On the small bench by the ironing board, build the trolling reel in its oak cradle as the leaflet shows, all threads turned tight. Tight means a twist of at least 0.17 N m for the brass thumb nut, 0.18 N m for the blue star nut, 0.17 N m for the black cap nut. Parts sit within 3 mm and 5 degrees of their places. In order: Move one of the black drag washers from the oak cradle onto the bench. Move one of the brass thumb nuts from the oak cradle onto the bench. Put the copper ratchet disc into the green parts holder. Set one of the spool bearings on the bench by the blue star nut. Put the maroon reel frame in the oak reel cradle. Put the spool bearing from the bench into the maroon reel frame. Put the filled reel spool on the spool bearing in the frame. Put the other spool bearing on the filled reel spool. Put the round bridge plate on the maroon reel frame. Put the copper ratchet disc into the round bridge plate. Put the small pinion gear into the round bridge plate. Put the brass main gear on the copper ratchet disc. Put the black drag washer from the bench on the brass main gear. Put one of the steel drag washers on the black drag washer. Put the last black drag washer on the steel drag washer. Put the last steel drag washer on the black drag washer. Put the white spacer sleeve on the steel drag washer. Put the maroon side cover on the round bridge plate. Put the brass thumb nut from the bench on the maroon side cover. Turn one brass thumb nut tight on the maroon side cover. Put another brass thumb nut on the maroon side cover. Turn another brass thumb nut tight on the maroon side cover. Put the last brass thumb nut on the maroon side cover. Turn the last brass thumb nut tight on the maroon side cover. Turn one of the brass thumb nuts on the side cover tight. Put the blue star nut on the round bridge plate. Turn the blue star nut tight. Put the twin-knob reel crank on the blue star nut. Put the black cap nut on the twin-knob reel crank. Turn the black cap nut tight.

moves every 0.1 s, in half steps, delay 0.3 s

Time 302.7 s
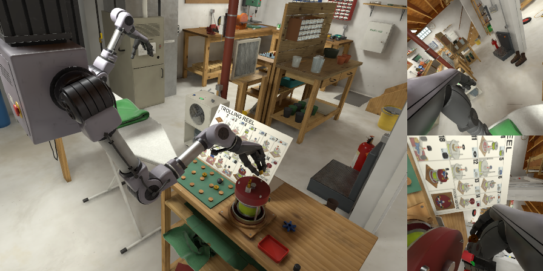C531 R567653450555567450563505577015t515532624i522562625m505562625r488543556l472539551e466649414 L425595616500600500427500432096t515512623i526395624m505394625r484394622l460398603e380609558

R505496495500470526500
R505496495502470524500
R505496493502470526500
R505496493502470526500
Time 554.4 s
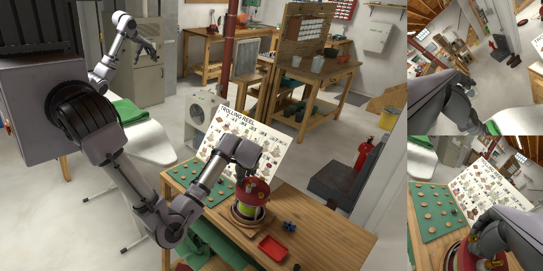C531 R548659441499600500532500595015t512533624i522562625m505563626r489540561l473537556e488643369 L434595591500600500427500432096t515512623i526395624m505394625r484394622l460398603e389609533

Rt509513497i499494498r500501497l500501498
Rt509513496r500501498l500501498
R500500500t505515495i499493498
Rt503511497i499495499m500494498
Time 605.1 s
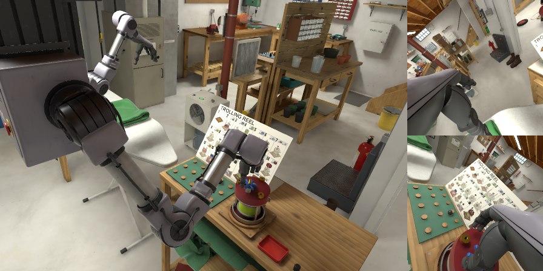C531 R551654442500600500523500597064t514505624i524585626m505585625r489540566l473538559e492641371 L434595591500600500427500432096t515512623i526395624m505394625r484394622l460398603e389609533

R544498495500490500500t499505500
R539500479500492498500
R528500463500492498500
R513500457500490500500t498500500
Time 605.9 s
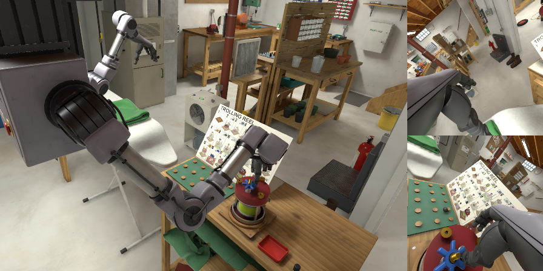C531 R563654442500600500510500599057t516513625i524585626m505585625r489540566l473538559e501634375 L434595591500600500427500432096t515512623i526395624m505394625r484394622l460398603e389609533

R453500496500490502500t501496499
R453500508500492502500
R463500519500492502500t502498500
R473502521500494500500
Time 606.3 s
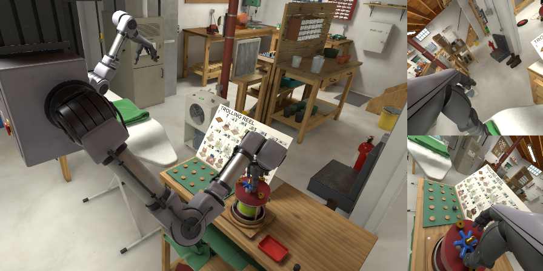C531 R557654435500600500503500600059t513511624i524585626m505585625r489540566l473538559e500634363 L434595591500600500427500432096t515512623i526395624m505394625r484394622l460398603e389609533

R487500516
Rt502503501
Rt502504501
Rt502505501
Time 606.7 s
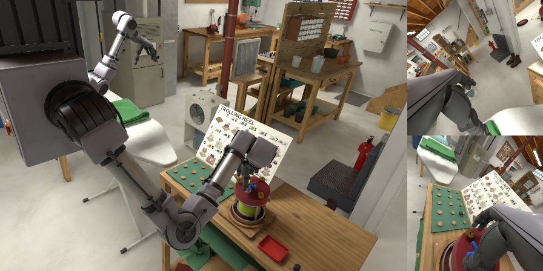C531 R550654437500600500497500600064t514506624i524585626m505585625r489540566l473538559e497636364 L434595591500600500427500432096t515512623i526395624m505394625r484394622l460398603e389609533

Rt501504500
R500500502t500502500i500503500m500495499
Rt500495501i501509501m500479490
Rt500488500i501515500m500465472
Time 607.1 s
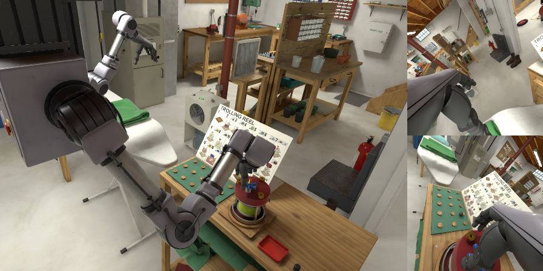C531 R549654438500600500497500600064t515505624i524585626m505585625r489540566l473538559e496637365 L434595591500600500427500432096t515512623i526395624m505394625r484394622l460398603e389609533

Rt501485499i502514500m500466457
Rt501487498i501511498m500480464
hold
Rm500498493
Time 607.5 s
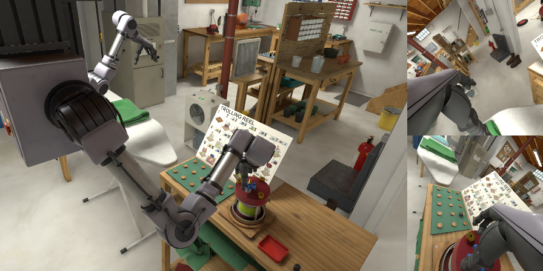C531 R549654438500600500497500600063t515500625i525594626m505563614r489540566l473538559e496637365 L434595591500600500427500432096t515512623i526395624m505394625r484394622l460398603e389609533

Rm500500495
R502500498t500501500i500494501m500500496
R507500493500498500500t500505501i499491501
R514500487500496500500t500508501i499488501
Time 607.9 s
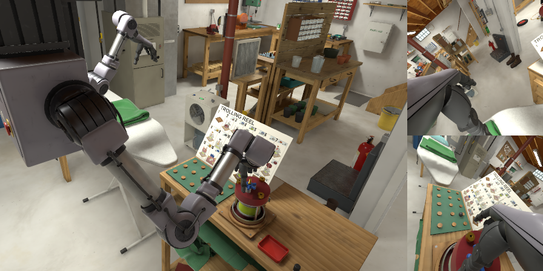C531 R549654438500600500497500600071t515488623i526604624m505544578r489540566l473538559e496637365 L434595591500600500427500432096t515512623i526395624m505394625r484394622l460398603e389609533

R518498487500496500500t500510501i499489500
R518498487500496500500t499511500i499489500
R520498484500496500500t499511500i499490500
R519500482500496500500t500511500i500494500
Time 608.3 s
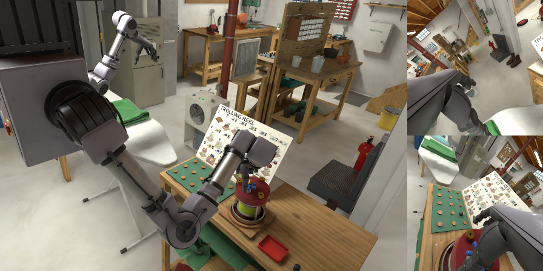C531 R550654437500600500496500600062t516492624i525596625m505544574r489540566l473538559e497636364 L434595591500600500427500432096t515512623i526395624m505394625r484394622l460398603e389609533

R518500485500496500500t500504500
R516500487500496500500t500513500i499488499m500500497r500500498l500500498
Rt501521498i498478496r500500497
R504498497t500499500i500500501m500500501r500500501l500500501
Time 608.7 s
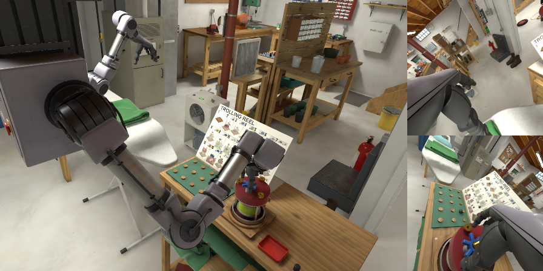C531 R554654434500600500493500600043t515505624i524583626m505544574r489540566l473538559e500633362 L434595591500600500427500432096t515512623i526395624m505394625r484394622l460398603e389609533

Rt500496500i501505501m500500502r500500502
Rt500494501i501508502
Rt500505500
Rt500509500
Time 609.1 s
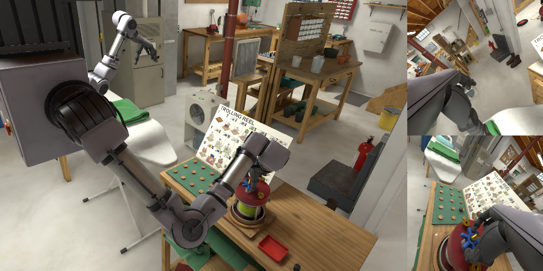C531 R556654432500600500491500600020t516521624i522568624m505543572r489540564l473538558e501632361 L434595591500600500427500432096t515512623i526395624m505394625r484394622l460398603e389609533

Rt500511500l500500499
Rt500512500
Rt500508498i499489498m500500499r500500499
Rt502519495i498476494m500500497r500500497l500500498
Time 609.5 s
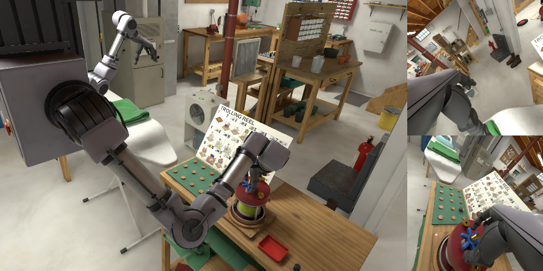C531 R556654432500600500491500600027t515518624i523576626m505544574r489540566l473538560e501631361 L434595591500600500427500432096t515512623i526395624m505394625r484394622l460398603e389609533

Rt503528489i497467488l500500497
Ri498475490m500500497r500500497
Rt504529489i498475490m500500497r500500497l500500498
R500498502500502500500m500500497l500500498
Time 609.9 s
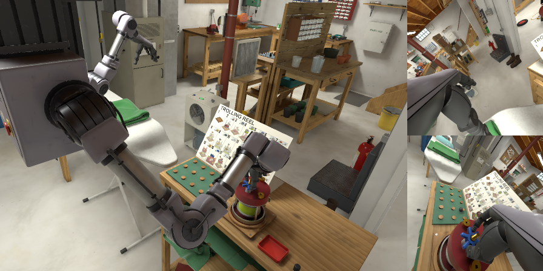C531 R557654432500600500491500600013t515527624i522567624m505544573r489540565l473538559e501631361 L434595591500600500427500432096t515512623i526395624m505394625r484394622l460398603e389609533

R500500502500518500500t505529489i498475490m500500497r500500497l500500498
R500500500500538500500m500500497r500500497l500500498
R502500498500560500500t505526491i498478492m500500497l500501498
R502500498500574500500t507523493i499481493m500500497r500501497l500501498
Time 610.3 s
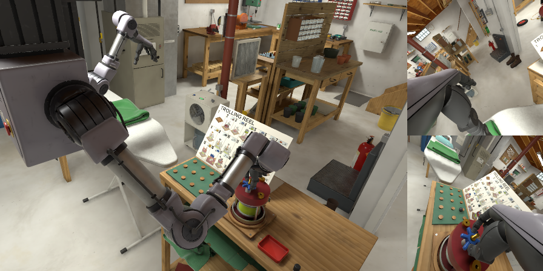C531 R556654432500600500492500600009t513529623i522563624m505544569r489540561l473538556e501632361 L434595591500600500427500432096t515512623i526395624m505394625r484394622l460398603e389609533

R502500498500582500500t507518495i499485495m500500497l500501498
R502500498500582500500i499486495r500501498l500501498
R502500498500582498500t506515496i499488496m500501498r500501499
R500502498498582498500t505514497i499490497r500501499l500501499
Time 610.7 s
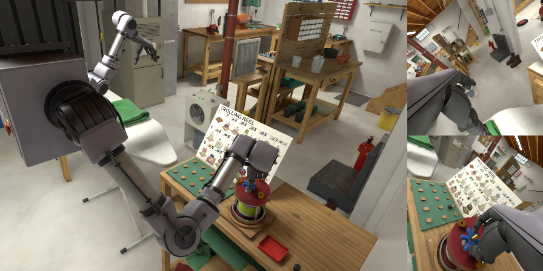C531 R556654432499600500529500596009t512529623i522563625m505544565r488541558l473538553e496635357 L434595591500600500427500432096t515512623i526395624m505394625r484394622l460398603e389609533

R500502498498580500500t505513497r500501499l500501499
R500500498498582500500i499491498
R500502498498584500500t506513497
R500502498498580500500
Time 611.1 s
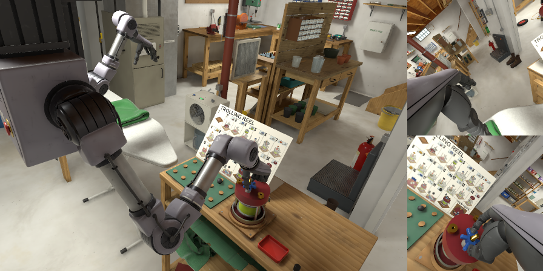C531 R556654431500600501577500563011t513528624i522563625m505545563r488542556l472539551e485645368 L434595591500600500427500432096t515512623i526395624m505394625r484394622l460398603e389609533

R500502498496570501500t507513498i499492498
R500502498496556501500t508512498i499493498
R500502498496532501500t509510498i499494498
R500502498498514500500t508509499i499495499m500500501r500500501l500500501
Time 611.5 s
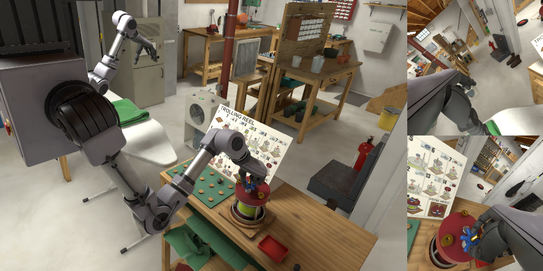C531 R556654431500600502599500512011t511528624i522563625m505545563r488543556l472540550e476649387 L434595591500600500427500432096t515512623i526395624m505394625r484394622l460398603e389610533

Rt508507499i500496499m500500502r500499502l500499502
Rt507506499i499497499m500499503r500499503l500499503
Ri500498499m500499504r500499504l500499503
Rt507505500i500498500m500499504r500499504l500499503
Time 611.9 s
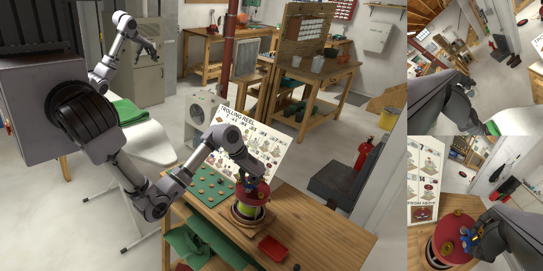C531 R556654431500600501599500487011t510528624i522563625m505545563r488543556l472540551e474648396 L434595591500600500427500432096t515512623i526395624m505394625r484394622l460398603e389610533

Rt505503500i500499500r500499502
Rt502501500i500499500m500500499r500500499l500500499
Rt500500499i500500499m500501497r500501497
Rt500499500i500501500
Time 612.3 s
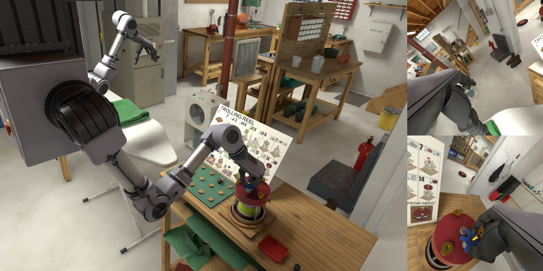C531 R556654431500600501599500487011t510527624i522563625m505544567r488541560l473539554e474648396 L434595591500600500427500432096t515512623i526395624m505394625r484394622l460398603e389609533

R499502496t501499500i500502500
Rt501498500
Rt502496500i501505500
Rt504492500i501510500m500499503r500499502l500500502
Rt506488500i501515500m500499505r500499505l500499504
